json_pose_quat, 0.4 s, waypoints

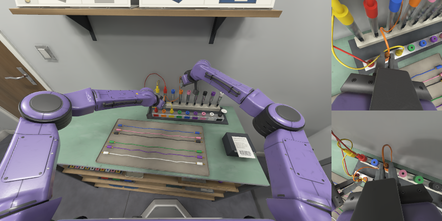R 753 -113 219, 58 27 -77, 42 -91 0, 14. L 665 17 115, 52 -37 -77, -58 -81 -1, 13. Base. Head 0 46. Camera 131 0 620, 70 0 -72, 0 -100 0
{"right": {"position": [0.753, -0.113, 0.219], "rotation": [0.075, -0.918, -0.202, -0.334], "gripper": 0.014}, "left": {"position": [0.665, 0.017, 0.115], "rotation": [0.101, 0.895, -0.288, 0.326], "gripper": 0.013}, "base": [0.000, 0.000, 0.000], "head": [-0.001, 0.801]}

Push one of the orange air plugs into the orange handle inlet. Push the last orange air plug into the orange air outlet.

{"right": {"position": [0.751, -0.111, 0.208], "rotation": [0.074, -0.919, -0.198, -0.334], "gripper": 0.001}, "left": {"position": [0.664, 0.018, 0.101], "gripper": 0.000}}
